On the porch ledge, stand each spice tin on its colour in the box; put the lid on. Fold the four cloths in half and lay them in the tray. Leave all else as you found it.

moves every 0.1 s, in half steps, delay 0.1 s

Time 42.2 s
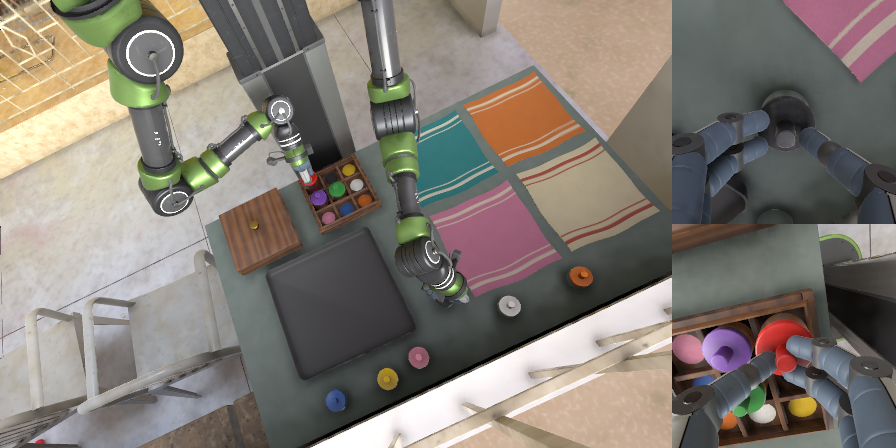C564 R428748399500600500472500596004t500487645i512511646m488506646e357686363 L520756306500600500588500453023t500520645i512480646m488481646e497691400

R499514502 Lt500496500i500504500m500504500
R499516502 Lt500496501i500504501m500505500
R501514502t500508497m500496498 Lm500506500
R499516502t500509497i500489495m500495498 Lt500501500i500504500m500505500
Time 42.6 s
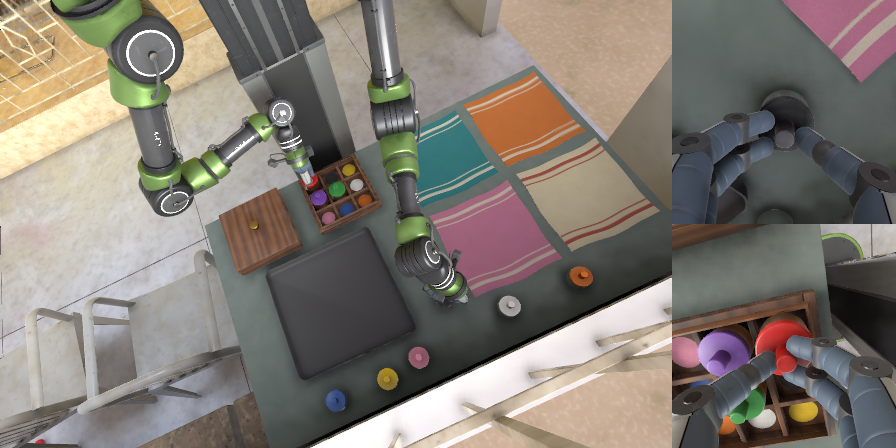C564 R429750399500600500472500596004t500487645i512511646m488506646e357687363 L520756306500600500588500453014t500516646i512485647m488486647e497691400

R499498502t500510496i500488494m500494497 Li500505500m500505500
Ri500488495 Li500505500m500506500
Lt500501500i500505500m500505500
Li500506500m500505500
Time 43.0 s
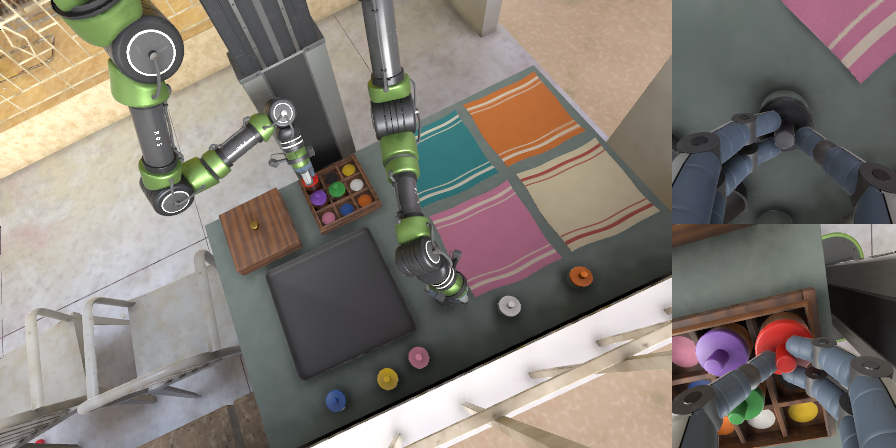C564 R429750399500600500473500596003t500488645i512510645m488505646e357687363 L520756306500600500588500453010t500517645i512490647m488492647e497691400

Li500506500
R499498502 Lt500497499i500502499m500502499
Lt500493498i500502498m500503498
R501500502 Lt500488495i500505496m500506496
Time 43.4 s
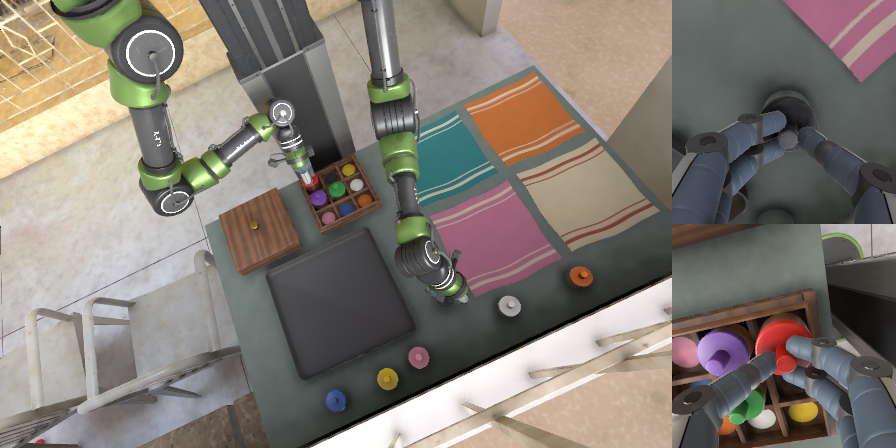C564 R429750399500600500473500596003t500488645i512510646m488505646e357687363 L520756306500600500588500453008t500518646i512492647m488495647e497691400

Lt500487495i500509496m500508496
R503504503 Lt500490496i500508496m500507497
R501506502 Lt500493498i500507497m500506498
R501510502
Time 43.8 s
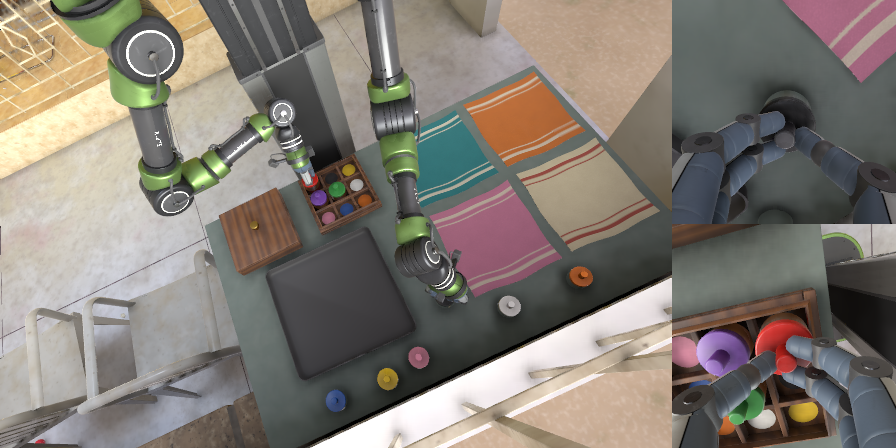C564 R429750399500600500473500596003t500488645i512510646m488505646e357687363 L520756306500600500588500453005t500515644i512492646m488495646e497691400

R501512502
R501512502
R499512502
R499510502
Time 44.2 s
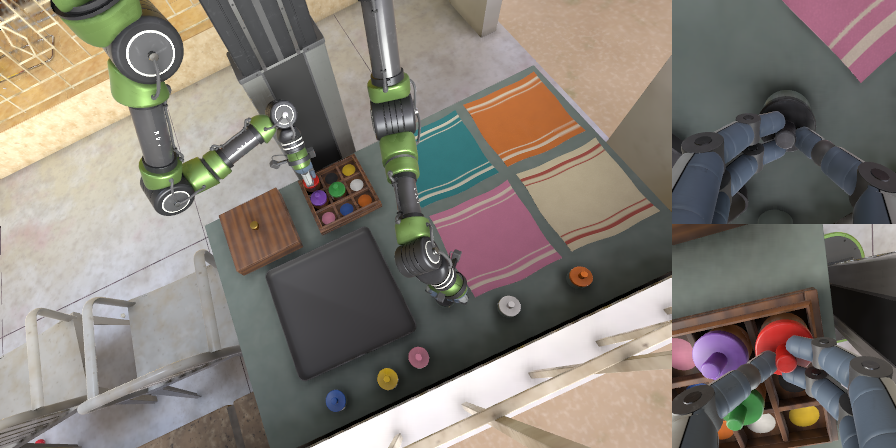C564 R429752399500600500473500596003t500488645i512510646m488505646e357687364 L520756306500600500588500453005t500516645i512492646m488495646e497691400

R499510502
R499510502
hold
hold
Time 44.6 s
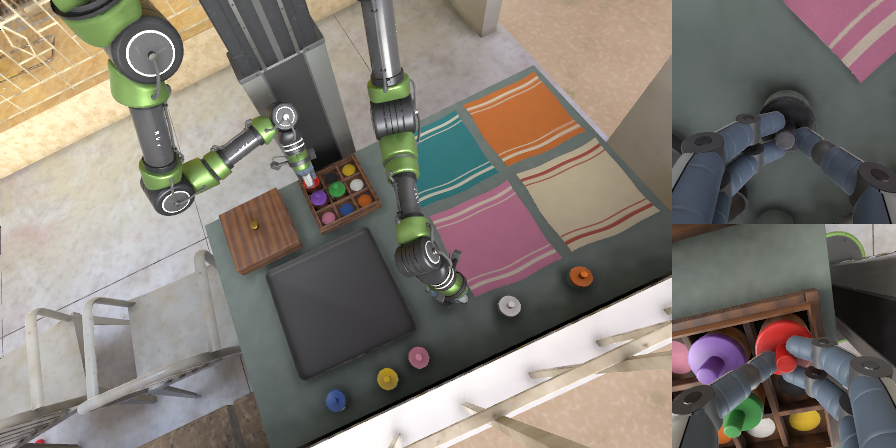C564 R429754399500600500473500596003t500488645i512510646m488505646e357687364 L520756306500600500588500453005t500516645i512492646m488495646e497691400

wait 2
Rt500505498i500494498m500497499
Rt500501500i500499500m500499500
Rt500498500i500501500m500502500
Rt500497500i500503500m500503500
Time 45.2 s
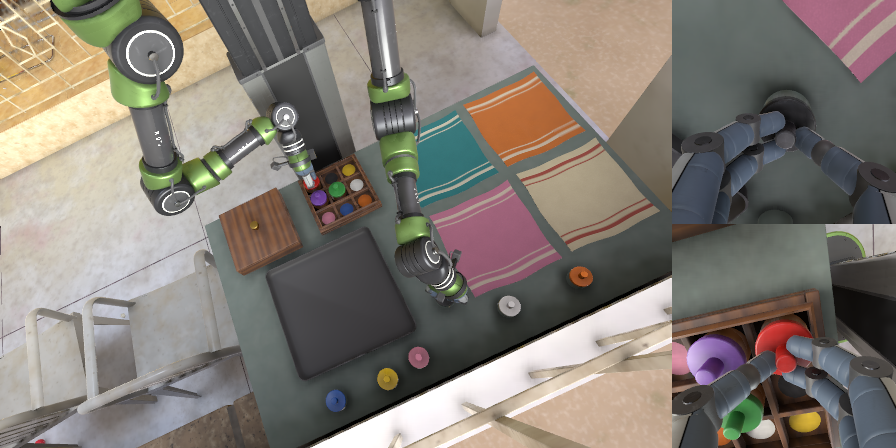C564 R429754399500600500473500596004t500487645i512511646m488505646e357687364 L520756306500600500588500453005t500516645i512492646m488495646e497691400

Rt500496500i500504500m500504500
R501500502t500492500i500508500m500514500
Rt500492500i500512500m500519500
Ri500508500m500514500
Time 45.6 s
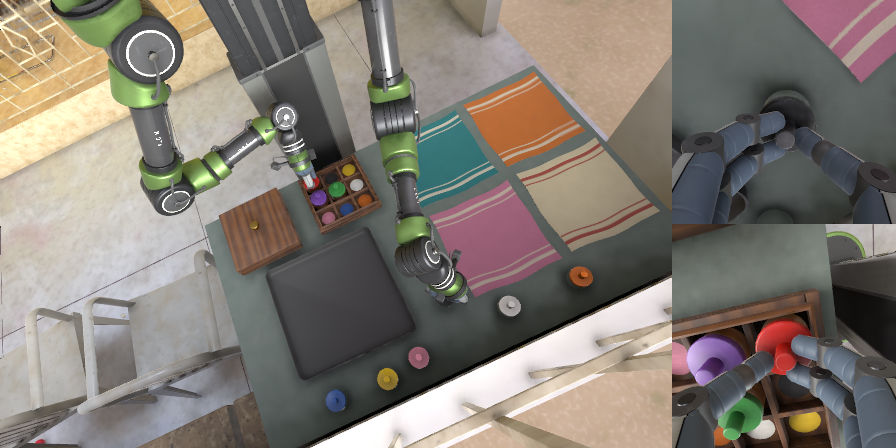C564 R429754399500600500473500596014t500482645i512516646m488510646e358687364 L520756306500600500588500453005t500516645i512492646m488495646e497691400

R499500502m500506500
Rm500501501
R499496502
R499488502
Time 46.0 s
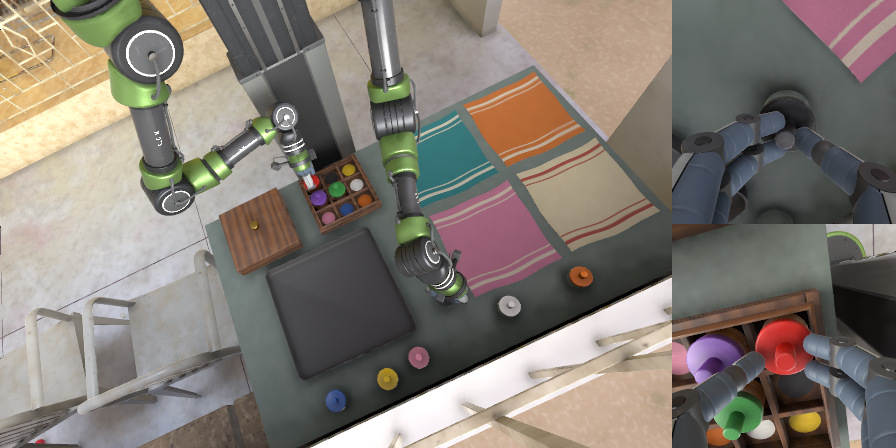C564 R429754399500600500473500596030t500476645i512523646m488523646e358687364 L520756306500600500588500453005t500516645i512492646m488495646e497691400

R499476502
R499464502
R500454500501500498500
R502446499
